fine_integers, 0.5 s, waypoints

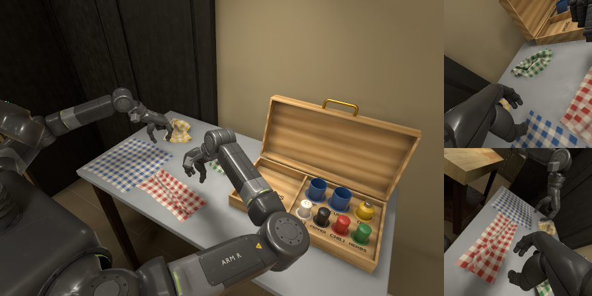R 475 -23 113, 0 0 -100, 20 98 0, 37, tips 15 21 124, 24 73 125, 6 73 125, -10 40 66, -21 39 60. L 575 234 113, 0 0 -100, -85 53 0, 36, tips 15 -21 124, 24 -72 126, 6 -72 126, -10 -41 66, -22 -39 59. Base. Camera 0 -440 724, 66 43 -62, 54 -84 -1
47520,-2329,11349,-3204,-31249,-7,3699,1505,2096,12383,2396,7298,12518,645,7293,12504,-1025,4035,6596,-2146,3936,6000,57472,23422,11315,15204,-27467,-51,3635,1497,-2096,12422,2416,-7219,12564,598,-7243,12564,-984,-4075,6568,-2151,-3897,5947,0,0,0

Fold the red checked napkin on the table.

47565,-2307,5205,-3208,-31251,-14,3740,1518,2069,12385,2392,7328,12516,641,7303,12501,-1026,4033,6599,-2120,3930,5941,54007,19879,8669,6352,-30771,-65,3638,1512,-2038,12423,2414,-7228,12562,595,-7253,12561,-986,-4078,6584,-2104,-3950,5891,10,-1,-1
